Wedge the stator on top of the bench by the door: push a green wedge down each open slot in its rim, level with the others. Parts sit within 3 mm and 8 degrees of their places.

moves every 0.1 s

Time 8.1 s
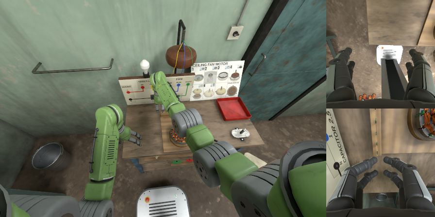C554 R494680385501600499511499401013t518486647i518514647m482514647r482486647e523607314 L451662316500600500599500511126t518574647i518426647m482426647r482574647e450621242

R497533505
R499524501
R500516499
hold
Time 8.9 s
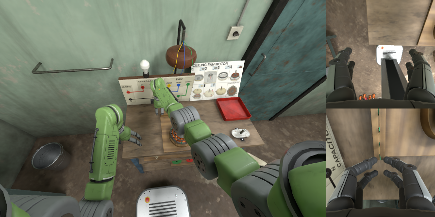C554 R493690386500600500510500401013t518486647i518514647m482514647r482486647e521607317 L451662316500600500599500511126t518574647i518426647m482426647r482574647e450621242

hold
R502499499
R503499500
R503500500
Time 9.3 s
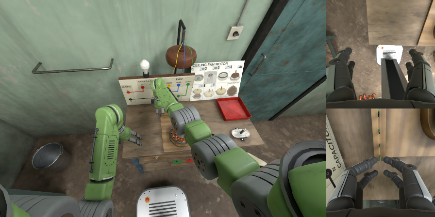C554 R493690387500600500510500401013t518486647i518514647m482514647r482486647e521607317 L451662316500600500599500511126t518574647i518426647m482426647r482574647e450621242

hold
hold
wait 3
R502498498
hold
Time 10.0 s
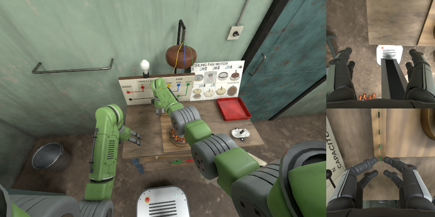C554 R494690387500600500511500401013t518486647i518514647m482514647r482486647e522608317 L451662316500600500599500511126t518574647i518426647m482426647r482574647e450621242

R502499499
hold
hold
hold
R500499498t500505500i500495500m500495500r500505500
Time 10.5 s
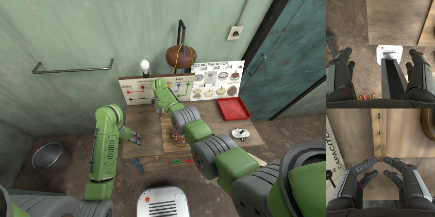C554 R494690387500600500510500401013t518486647i518514647m482514647r482486647e522608317 L451662316500600500599500511126t518574647i518426647m482426647r482574647e450621242

hold
Rt500505500i500495500m500494500r500506500
R500499499t500505500i500495500m500494500r500506500
Rt500505500i500495500m500494500r500506500
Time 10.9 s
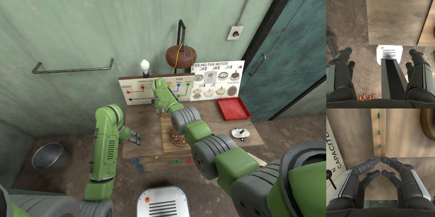C554 R494690387500600500510500401001t518492647i518509647m482508647r482492647e522607317 L451662316500600500599500511126t518574647i518426647m482426647r482574647e450621242

Rt500504500i500495500
Rt500510495i500485493m500485492r500515492
R501498498t500520488i500471482m500471481r500529481
R501490498500501500500t500527481i500462471m500462470r500538470
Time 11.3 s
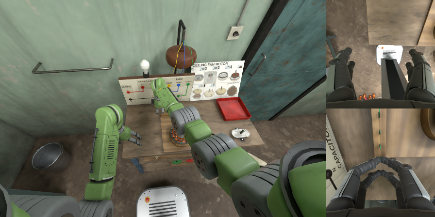C554 R494690387500600500510500401000t518494647i518507647m482505647r482495647e522607317 L451662316500600500599500511126t518574647i518426647m482426647r482574647e450621242

R501481498500503500500t500526482i500463472m500463472r500537472
R500478496500509500500t500526483i500462472m500463472r500537472
R501481491500515500500
R502485486500518500500
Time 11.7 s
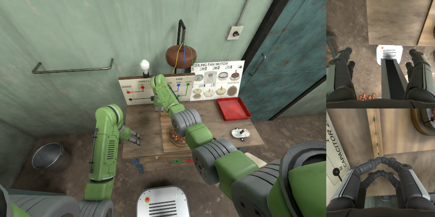C554 R494683386500600500502500400000t518496645i518506646m482505646r482495646e523609314 L451662316500600500599500511126t518574647i518426647m482426647r482574647e450621242

R502489483500519500500
R502493482500519500500
R503496481500519500500
R504499480499519500500
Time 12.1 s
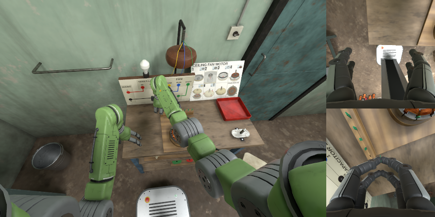C554 R494679379500600501472501404000t518496645i518506646m482505646r482495646e525615307 L451662316500600500599500511126t518574647i518426647m482426647r482574647e450621242

R505500480499519500500
R506500481499519500500
R507499480500519500500
R508499480500520499500
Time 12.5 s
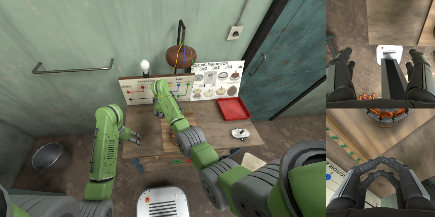C554 R497679371500600501447501415000t518496645i518506646m482505646r482495646e527621299 L451662316500600500599500511126t518574647i518426647m482426647r482574647e450621242

R508500480499519500500
R509500481499519500500
R511500482500519500500
R512500482500519500500
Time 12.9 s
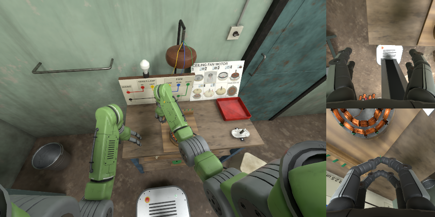C554 R500679363500600501425501433000t518496645i518506646m482505646r482495646e530625292 L451662316500600500599500511126t518574647i518426647m482426647r482574647e450621242

R513499481499519500500e508505484
R514499481499519500500e508504484 Le500500500
R514500482500519500500
R514501482500519499500
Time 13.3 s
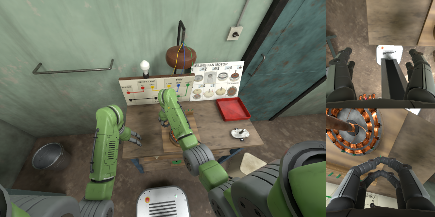C553 R506680356500600500410500456000t518496645i518506646m482505646r482495646e534629285 L451663316500600500599500511126t518574647i518426647m482426647r482574647e450622242

R514500483500519499500
R514503483499519500500
R514506485499518500500
R510509489499514500500
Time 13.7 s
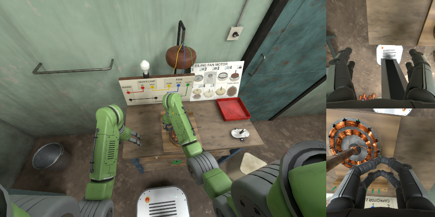C553 R511681350500600500402500482000t518496645i518506646m482505646r482495646e538632279 L451662316500600500599500511126t518574647i518426647m482426647r482574647e450621242

R504509495500509500500t500525484i500462471
R501507498
hold
hold
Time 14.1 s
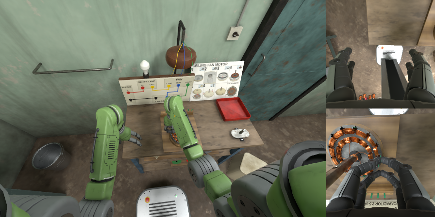C554 R512684348500600500401500490000t518496645i518506646m482505646r482495646e539634277 L451662316500600500599500511126t518574647i518426647m482426647r482574647e450621242

hold
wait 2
R500499500
hold
R500500500
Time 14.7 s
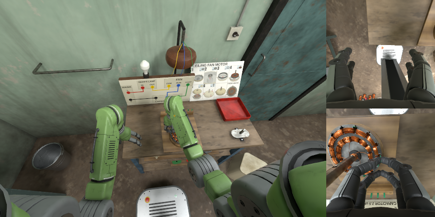C553 R512684349500600500401500490000t518496645i518506646m482505646r482495646e538634277 L451662316500600500599500511126t518574647i518426647m482426647r482574647e450621242

hold
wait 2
R500501499
R500503500
hold
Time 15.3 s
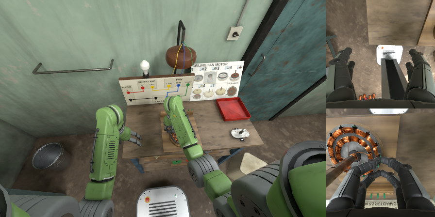C553 R512685349500600500401500490000t518496645i518506646m482505646r482495646e538634277 L451662316500600500599500511126t518574647i518426647m482426647r482574647e450621242

hold
hold
R501501499
R501502499
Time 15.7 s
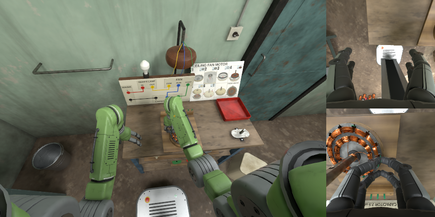C553 R512685349500600500401500490000t518496645i518506646m482505646r482495646e538634277 L451662316500600500599500511126t518574647i518426647m482426647r482574647e450621242

R500503499
R500504499
R501506499
R502507498
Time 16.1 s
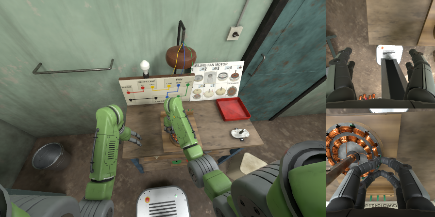C553 R512687349500600500401500490000t518496645i518506646m482505646r482495646e539635277 L451662316500600500599500511126t518574647i518426647m482426647r482574647e450621242

hold
hold
hold
R501501499t500513493i500478488m500479488r500521488
R500499500t500499500i500499500m500499500r500501500
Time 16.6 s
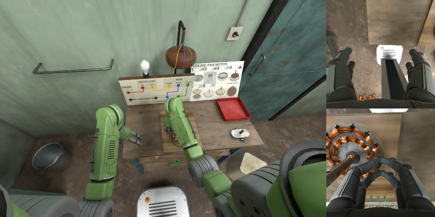C553 R513688349500600500401500490000t518496645i518506646m482505646r482495646e539635277 L451662316500600500599500511126t518574647i518426647m482426647r482574647e450622243

R500498500502500500500i500501500m500501500r500499500
R500496499504500500500t500499500i500501500m500501500r500499500
R501491498506500500500t500499499i500502499m500501499r500499499
R501486498507500501500t500498499i500502499m500502499r500498499
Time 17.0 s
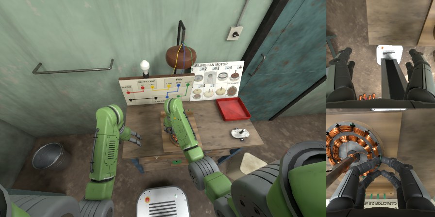C554 R513687349500600503401501490000t518493646i518508647m482507647r482493647e539636275 L451662316500600500599500511126t518574647i518426647m482426647r482574647e450621242

R500489498t500494500i500506500m500506500r500494500
Ri500505501
Rt500496501
hold
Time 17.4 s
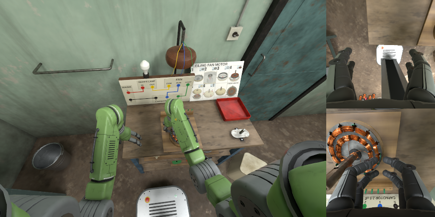C553 R512683349499600508401500490010t518487646i518513647m482513646r482487646e540636273 L451662316500600500599500511126t518574647i518426647m482426647r482574647e450621243

Rm500501500r500499500
Rt500499500m500501500r500499500
Rt500504500i500495500m500495500r500505500
Rm500495500r500505500
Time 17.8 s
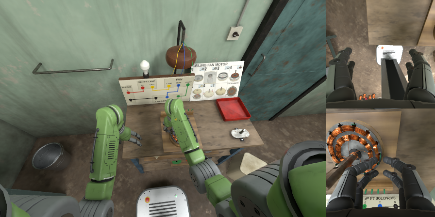C553 R513683349499600508401500490010t518487646i518513647m482513647r482487647e540636273 L451662316500600500599500511126t518574647i518426647m482426647r482574647e450621242

Rt500504500i500495500
Rt500504500i500494500m500495500r500505500
Rt500504500i500495500m500495500r500505500
Rt500504500
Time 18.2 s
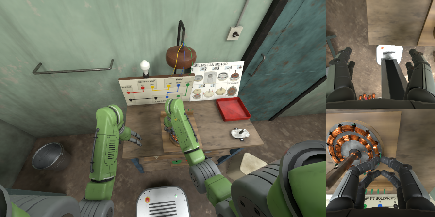C553 R513683349499600508401500490000t518492647i518507647m482507647r482493647e540636273 L451662316500600500599500511126t518574647i518426647m482426647r482574647e450621242

Rt500503498i500494497m500494497r500506497
R500500499t500513494i500480490m500481490r500519490
R499501499t500507497i500488495m500489495r500511495
Rt500504499i500494498m500494498r500506498
Rt500503499i500495498m500495498r500505498
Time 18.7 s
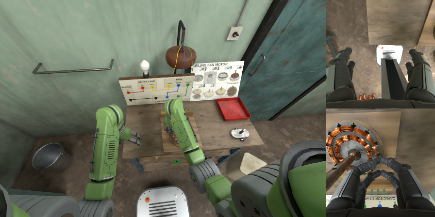C553 R512684349499600508401500490000t518493646i518505647m482506647r482494647e540636273 L451662316500600500599500511126t518574647i518426647m482426647r482574647e450621242

Rm500495498
Rt500503498
hold
R501500499r500505497
R501501499m500495498
Rt500503499
Rt500502499i500496498m500496498r500505498
Rt500503498i500495497m500492496r500508496
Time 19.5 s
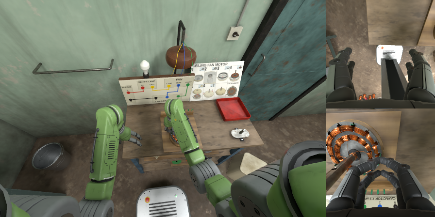C553 R512684349499600508401500490000t518494646i518502646m482506647r482494646e540636273 L451662316500600500599500511126t518574647i518426647m482426647r482574647e450621242

Rt500504498i500494497r500509496
R500502499m500492496e500507500
R499505498e500508499
R499508498e500505498
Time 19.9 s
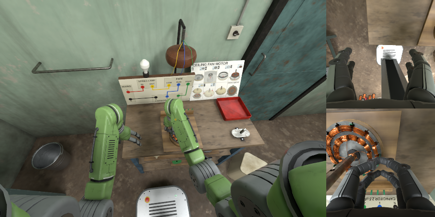C553 R512683349499600508401500490000t518494645i518502645m482506646r482494646e540636273 L451661316500600500599500511126t518574647i518426647m482426647r482574647e450621243

R500511497m500491497
R501511498t500505499i500494498r500510497
hold
Rm500491496
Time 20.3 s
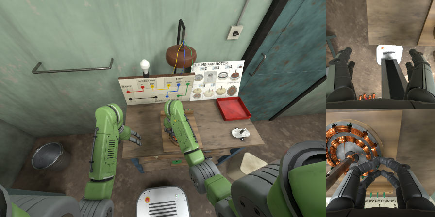C553 R512686349499600508401500490000t518495646i518502645m482506647r482494647e540637273 L451661316500600500599500511126t518574647i518426647m482426647r482574647e450621243

Ri500493497
R501502498501500500500
hold
hold
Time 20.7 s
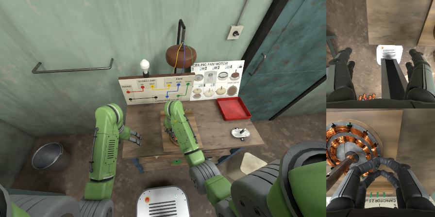C553 R512686349499600509401500490000t518495646i518503646m482506647r482494647e540637272 L451661316500600500599500511126t518574647i518426647m482426647r482574647e450621243

R500505499
R500509500
R501512498
R501514497
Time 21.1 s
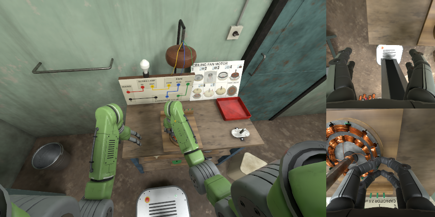C553 R512687349499600509401500490000t518497644i518505647m482506647r482494647e540637273 L451661317500600500599500511126t518574647i518426647m482426647r482574647e450621243

hold
R501512497t500503499i500488495m500489495r500511495
Rt500504499i500486494m500488494r500512494
Rt500505498i500484492m500486493r500514493
R501510497
R501504498t500501500i500489494m500491495r500509495
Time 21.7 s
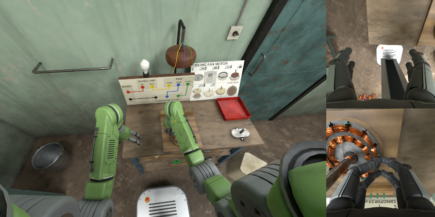C553 R512687350499600509401500489000t518497644i518507647m482506647r482495647e540637273 L451661317500600500599500511126t518574647i518426647m482426647r482574647e450621244

R501497500500499500500t500494502i500499498m500501498r500499498
R499491503500496500500t500490503i500507500m500508500r500492500
R497485505500491500500t500490502i500507500m500508500r500492500
R493486510499485500500r500493501
